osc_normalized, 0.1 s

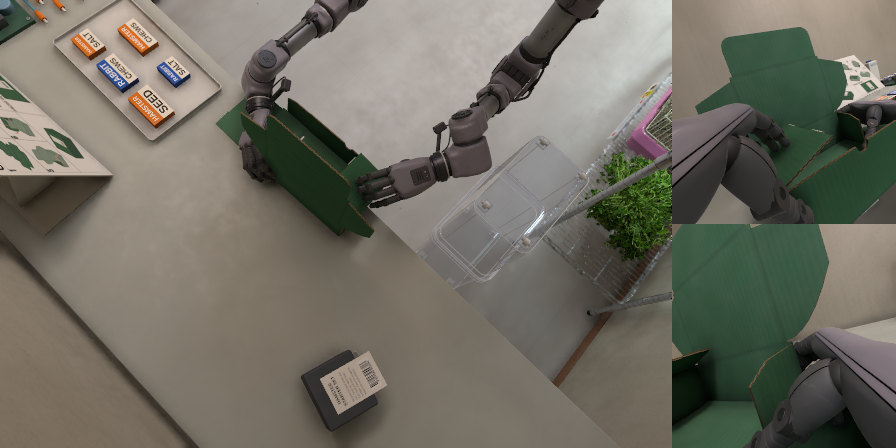R 608 -49 880, 18 89 -42, 93 0 38, 81, tips 24 -16 122, 23 79 125, 5 80 125, -14 87 122, -25 30 74. L 508 141 937, 35 -50 -79, -83 24 -51, 74, tips 16 1 125, 24 -86 125, 5 -90 125, -14 -85 121, -36 -83 109. Base. Camera 975 252 1961, -31 -10 -95, -64 76 13

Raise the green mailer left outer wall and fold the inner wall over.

[0.000, 0.000, 0.000, 0.000, 0.000, 0.000, -0.71, 0.000, 0.000, 0.000, 0.000, 0.000, 0.000, 0.000, 0.000, 0.000, 0.000, 0.000, 0.000, 0.000, 0.000, 0.000, -0.003, -0.001, -0.026, 0.000, 0.000, 0.000, -0.51, 0.000, 0.000, 0.000, 0.000, 0.000, 0.000, 0.000, 0.000, 0.000, 0.000, 0.000, 0.000, 0.000, 0.000, 0.000, 0.000, 0.000, 0.000]
